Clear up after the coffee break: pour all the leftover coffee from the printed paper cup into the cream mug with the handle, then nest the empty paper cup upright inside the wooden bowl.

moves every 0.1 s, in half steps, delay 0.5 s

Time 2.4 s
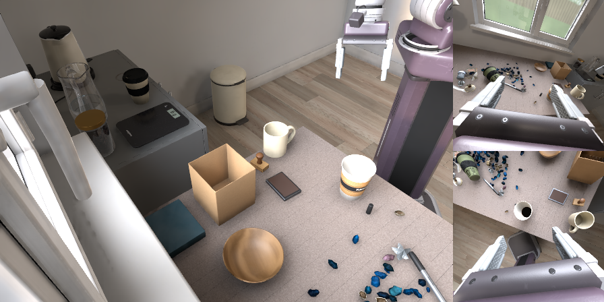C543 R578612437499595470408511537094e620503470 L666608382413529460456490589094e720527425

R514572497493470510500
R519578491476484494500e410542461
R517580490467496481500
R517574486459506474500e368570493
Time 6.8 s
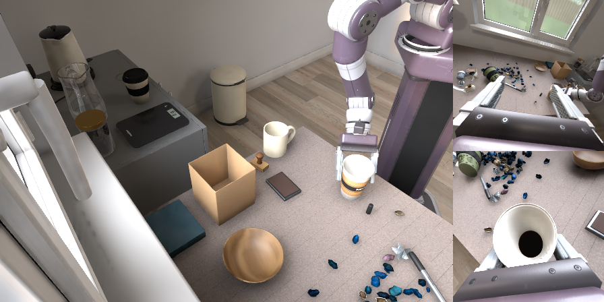C543 R582679410489571431401500516077e568573441 L666608381413529460456490589094e720527426

hold
hold
hold
R501492503
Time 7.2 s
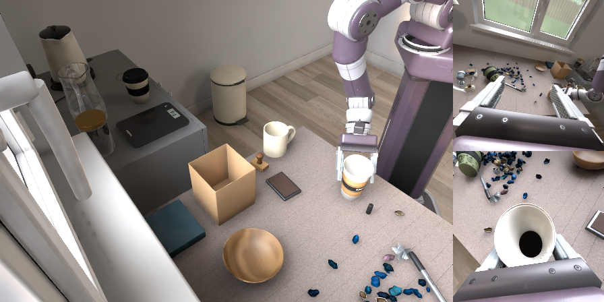C543 R582679410489571431401500516075e568573441 L666608381413529460456490589094e720527426

R501484503
R500472504
R499462506
R496452509
R491444516499502502500
R483436525499508502500
R474434535500512504500
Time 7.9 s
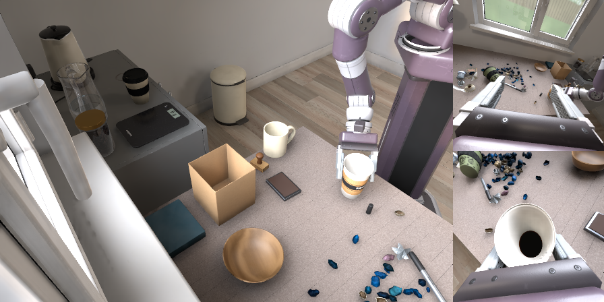C543 R582677411489571431401500516075e568571441 L666608381413529460456490589094e720527426

R465436546499518506500
R457442553501522507500
R452450560502526510500
R451458564504530511500
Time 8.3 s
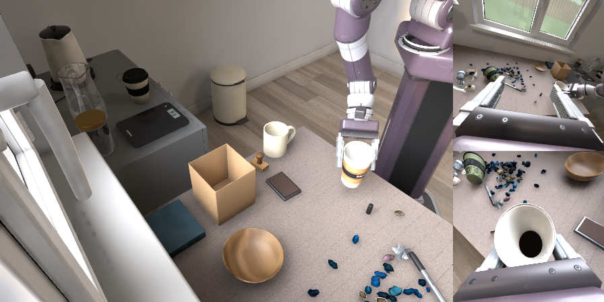C543 R580666413487571431402499517075e568561445 L666608381413529460456490589094e720527426

R447466567504532511500
R446470570505534513500
R442476573507534514500
R445482572508534512500
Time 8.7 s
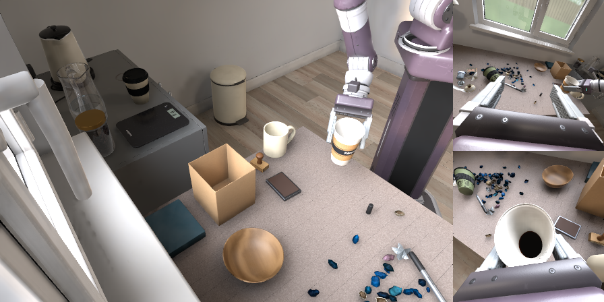C543 R570652425472571435406494534075e569545460 L666608382413529460456490589094e720527426

R445486572509536510500
R447490573509536510500
R447494573510536511500
R449498574511536509500
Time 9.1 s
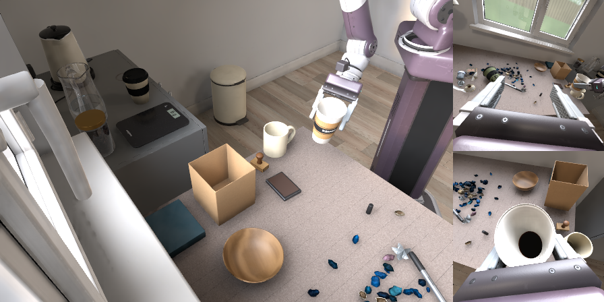C543 R560646438454570445416486552075e571539469 L666608382413529460456490589094e720527426

R451502573512536507500
R452508571512536507500
R452512571512536507500
R454518572512536507500
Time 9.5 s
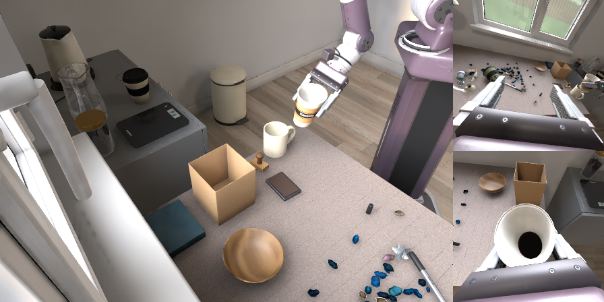C543 R549644453437568463433477570075e573536476 L666608382413529460456490589094e720527426

R455526570513536506500
R458536567512536503500
R465546555510532502500
R474552541506526502500
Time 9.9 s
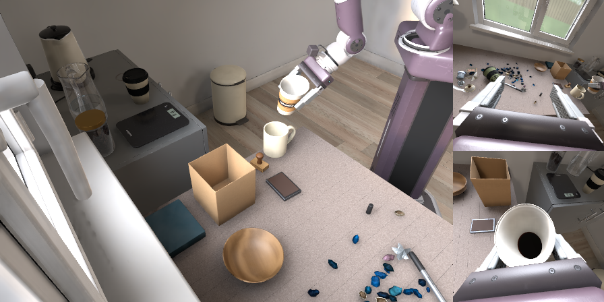C543 R538645469427567486454467583075e572538478 L666608382413529460456490589094e720527426

R485550524504516502500
R493542512502510501500
R498530504
R502520501
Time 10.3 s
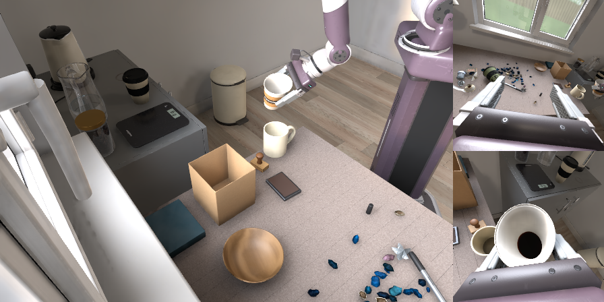C543 R528653484425564512479459589075e566547478 L666608382413529460456490589094e720527426

hold
R503502499
hold
hold
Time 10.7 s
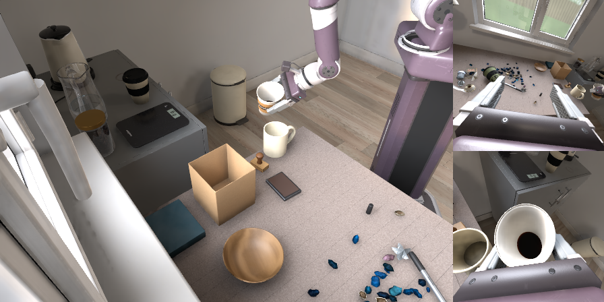C543 R525662488425564519487458590075e563555477 L666608382413529460456490589094e720527426

hold
hold
R503496499506500501500
R503494499510500502500
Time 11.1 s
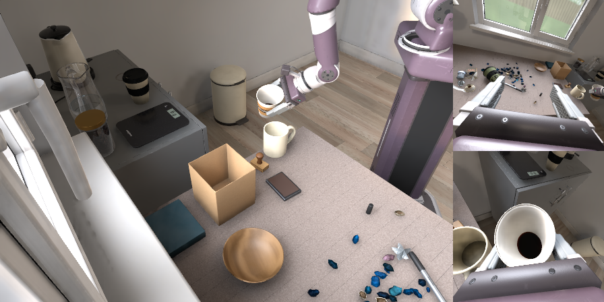C543 R525664488425564519487458590075e562558477 L666608382413529460456490589094e720527426

R502492494518500503500
R502490490526500505500
R504488486533500505500
R503486484536500507500
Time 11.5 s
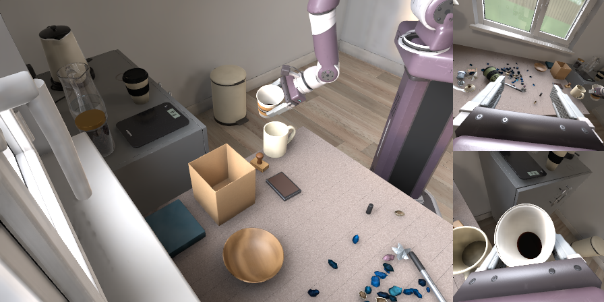C543 R525664488426564520487457590075e562558477 L666608382413529460456490589094e720527426

R503484482539500506500
R504482480539500506500
R504480480536500507500
R503480482534500506500
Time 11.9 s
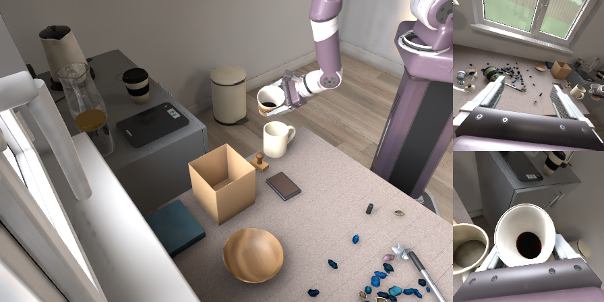C543 R525663486424558529488444582075e562560470 L666608382413529460456490589094e720527426

R502484490531500505500
R502488496526500505500
R503492499518500503500
R503494499514500504500
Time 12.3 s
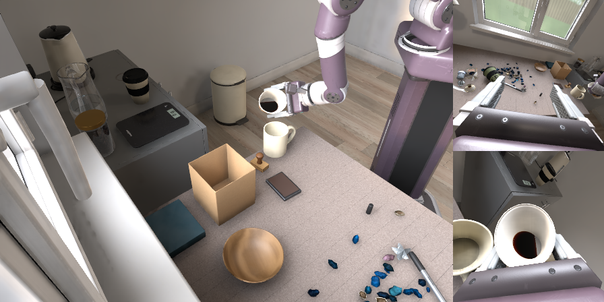C543 R526659482422544544491423563075e563565456 L666608382413529460456490589094e720527426

R503494499512500503500
R503496499512500503500
R503496499510498502500
R503494499510500502500
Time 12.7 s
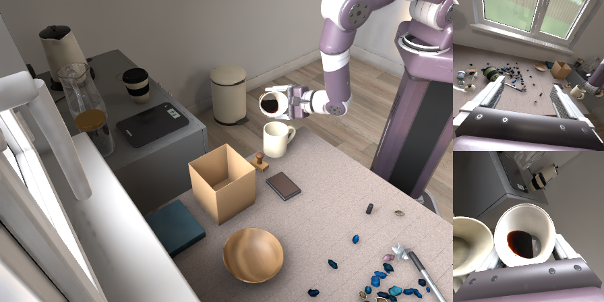C543 R526657480421532552494411545075e564570447 L666608381413529460456490589094e720527426

R503494499511500500500
R503496499513500501500
R503496499512500503500
R501494498510500502500
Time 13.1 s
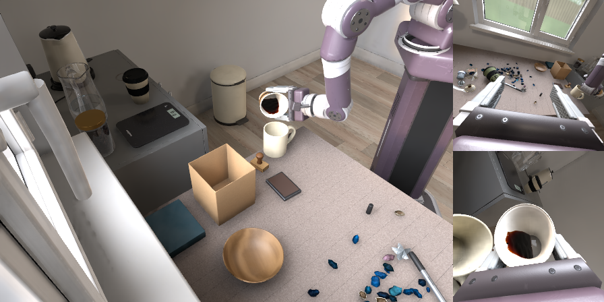C543 R526656479420525555495407536075e565573444 L666608381413529460456490589094e720527426

R501494498510500502500
R503494499510500502500
R503494499510500502500
R503494499510500502500
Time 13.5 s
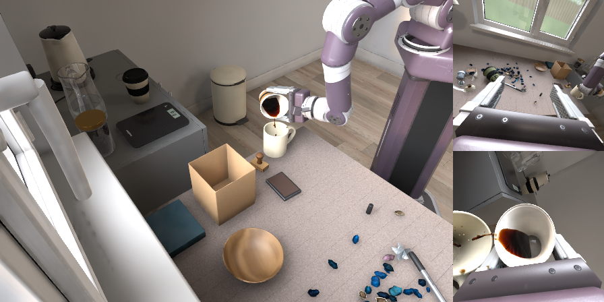C543 R527656479420520557496404528075e565575443 L666608381413529460456490589094e720527426

R503494497510500502500
R502492496510500502500
R503492499513500501500
R503494499513498501500
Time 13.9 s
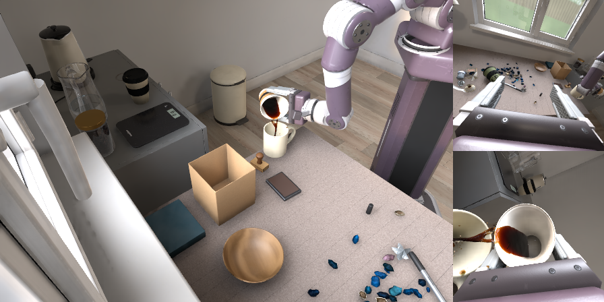C543 R526655478420515558497402521075e566578441 L666608381413529460456490589094e720527426

R503492497514498502500
R502488494518500503500
R503486493522500505500
R503486493524500504500
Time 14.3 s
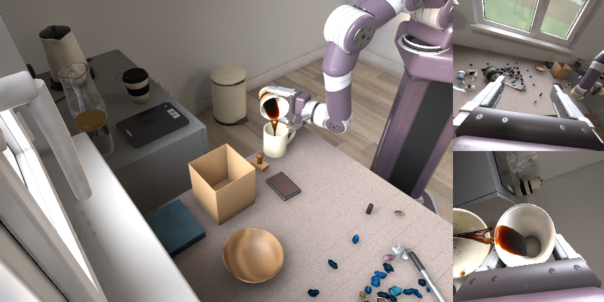C543 R527654478420508559498401512075e566581440 L666608381413529460456490589094e720527426

R503488493527500503500
R504486491528500506500
R504488491526500505500
R503490493523500503500
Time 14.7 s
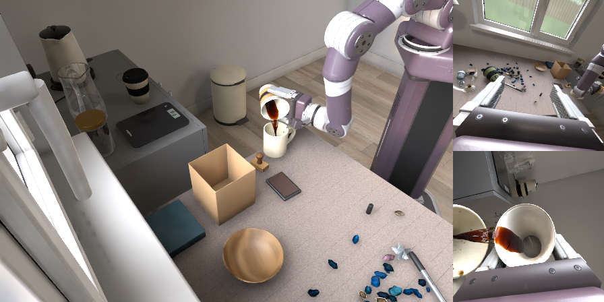C543 R527652477419501559500400501075e567583439 L666608382413529460456490589094e720527426

R504492495516500503500
R503494497510498502500
hold
R502498501502500501500
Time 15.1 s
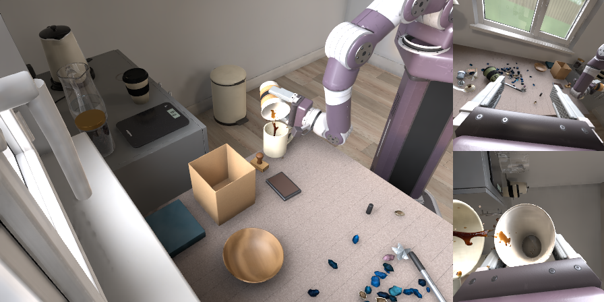C543 R527650474420486558503402481075e568589437 L666608381413529460456490589094e720527426

hold
hold
hold
hold
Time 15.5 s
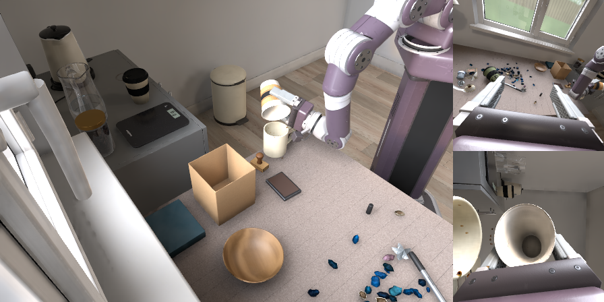C543 R527649473420479556504405470075e568593437 L666608381413529460456490589094e720527426

hold
hold
hold
hold
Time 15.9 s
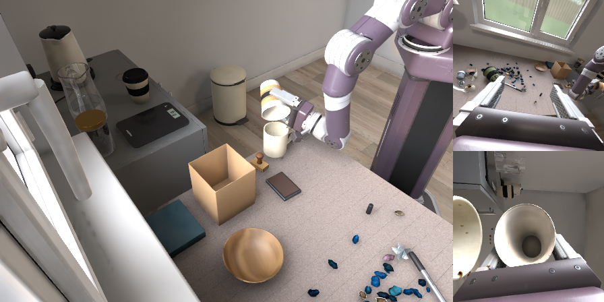C543 R527649473420479556504405470075e568593437 L666608381413529460456490589094e720527426

hold
hold
hold
hold
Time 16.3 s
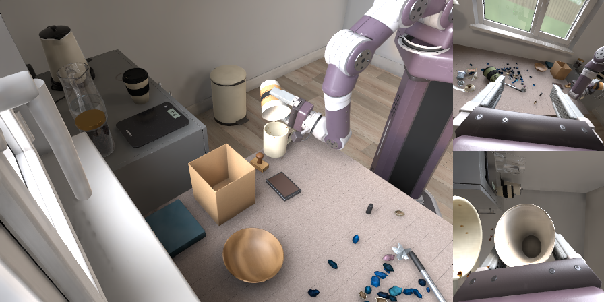C543 R527649473420479556504405470075e568593437 L666608381413529460456490589094e720527426

R502500505494500499500
R501500507487500499500
R501500509477500497500
R500496504469500495500
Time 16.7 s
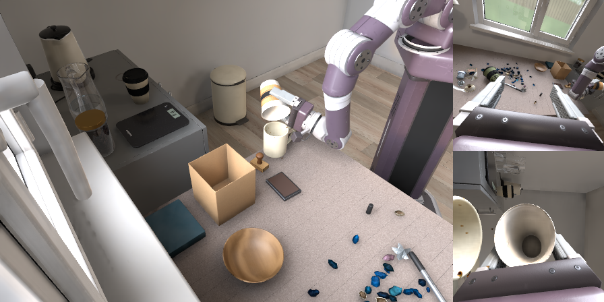C543 R527649473420479556504405470075e568593437 L666608381413529460456490589094e720527426

R492472483459496493500e499414482 Le499500502
R485444459451492492500
R478426434450488489500
R476422415452488490500
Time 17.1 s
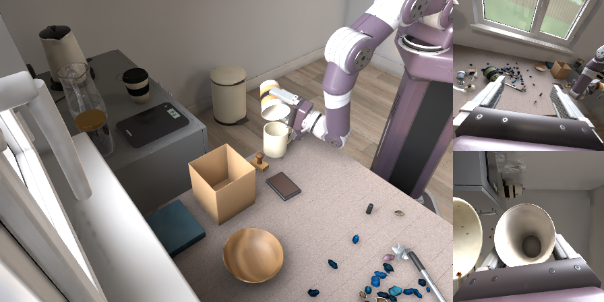C543 R527649474420483557504403476075e568592437 L666608381413529460456490589094e720527426

R474426404456486490500
R473436397459486489500
R472446388461484490500
R473456381462484488500
